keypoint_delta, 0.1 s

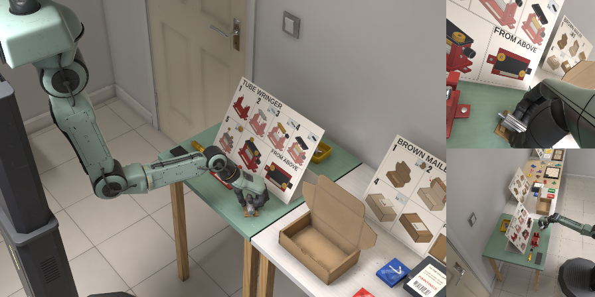R 91 1450 1361, 0 100 0, 100 0 6, 23, tips 20 33 148, 31 74 150, 8 75 150, -13 49 80. Base. Camera 1479, 0 66 75, 100 0 0

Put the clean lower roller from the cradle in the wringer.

R500495500516500501484500499t502520495i499492497m500491496r500500496 B500500500
